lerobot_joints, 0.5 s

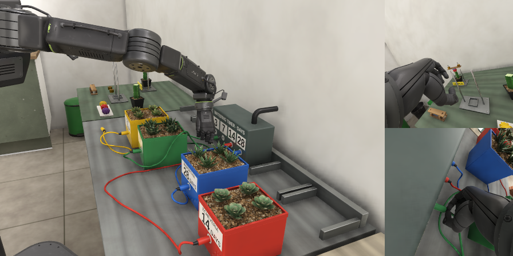R joints 79 55 -111 57 88 -75 143, 507 -508 852, 24 20 -95, -69 -65 -31, 0, tips 14 32 90, 16 44 92, 5 37 53, -9 36 47, -18 35 43. L joints 53 77 -66 123 9 -34 96, 553 261 1070, 53 -33 -78, -84 -12 -53, 14, tips 14 -20 91, 14 -58 91, 5 -37 63, -8 -34 56, -18 -32 50. Torso joints 777. Base. Camera -306 -1021 1300, 75 54 -38, 59 -81 1
{"right_j1.pos": 78.8, "right_j2.pos": 54.7, "right_j3.pos": -111.5, "right_j4.pos": 57.3, "right_j5.pos": 88.0, "right_j6.pos": -74.8, "right_j7.pos": 143.2, "right_grip.pos": 0, "right_thumb_x.pos": 13.5, "right_thumb_y.pos": 31.8, "right_thumb_z.pos": 90.2, "right_index_x.pos": 16.0, "right_index_y.pos": 44.1, "right_index_z.pos": 91.5, "right_middle_x.pos": 5.2, "right_middle_y.pos": 37.3, "right_middle_z.pos": 53.3, "right_ring_x.pos": -8.7, "right_ring_y.pos": 36.2, "right_ring_z.pos": 47.3, "right_little_x.pos": -18.2, "right_little_y.pos": 34.8, "right_little_z.pos": 42.9, "left_j1.pos": 53.3, "left_j2.pos": 77.4, "left_j3.pos": -66.3, "left_j4.pos": 123.4, "left_j5.pos": 9.2, "left_j6.pos": -34.4, "left_j7.pos": 95.8, "left_grip.pos": 18, "left_thumb_x.pos": 14.2, "left_thumb_y.pos": -20.5, "left_thumb_z.pos": 90.6, "left_index_x.pos": 14.1, "left_index_y.pos": -58.0, "left_index_z.pos": 91.4, "left_middle_x.pos": 5.5, "left_middle_y.pos": -36.8, "left_middle_z.pos": 62.5, "left_ring_x.pos": -8.5, "left_ring_y.pos": -33.7, "left_ring_z.pos": 55.5, "left_little_x.pos": -17.6, "left_little_y.pos": -32.3, "left_little_z.pos": 49.6, "t1.pos": 776.7, "forward.pos": 0.0, "left.pos": 0.0, "turn_left.pos": 0.0}

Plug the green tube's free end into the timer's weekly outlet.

{"right_j1.pos": 77.7, "right_j2.pos": 52.1, "right_j3.pos": -110.5, "right_j4.pos": 51.0, "right_j5.pos": 89.6, "right_j6.pos": -74.9, "right_j7.pos": 139.4, "right_grip.pos": 0, "right_thumb_x.pos": 19.6, "right_thumb_y.pos": 57.5, "right_thumb_z.pos": 68.3, "right_index_x.pos": 22.4, "right_index_y.pos": 20.3, "right_index_z.pos": 68.8, "right_middle_x.pos": 5.2, "right_middle_y.pos": 37.4, "right_middle_z.pos": 53.2, "right_ring_x.pos": -9.0, "right_ring_y.pos": 35.6, "right_ring_z.pos": 47.0, "right_little_x.pos": -17.9, "right_little_y.pos": 34.8, "right_little_z.pos": 42.8, "left_j1.pos": 53.4, "left_j2.pos": 77.1, "left_j3.pos": -66.3, "left_j4.pos": 123.1, "left_j5.pos": 9.4, "left_j6.pos": -34.5, "left_j7.pos": 95.5, "left_grip.pos": 18, "left_thumb_x.pos": 13.8, "left_thumb_y.pos": -19.7, "left_thumb_z.pos": 91.0, "left_index_x.pos": 14.5, "left_index_y.pos": -58.7, "left_index_z.pos": 91.8, "left_middle_x.pos": 5.5, "left_middle_y.pos": -36.9, "left_middle_z.pos": 61.9, "left_ring_x.pos": -8.5, "left_ring_y.pos": -33.6, "left_ring_z.pos": 55.6, "left_little_x.pos": -18.1, "left_little_y.pos": -32.4, "left_little_z.pos": 49.5, "t1.pos": 776.7, "forward.pos": 0.0, "left.pos": 0.0, "turn_left.pos": 0.0}
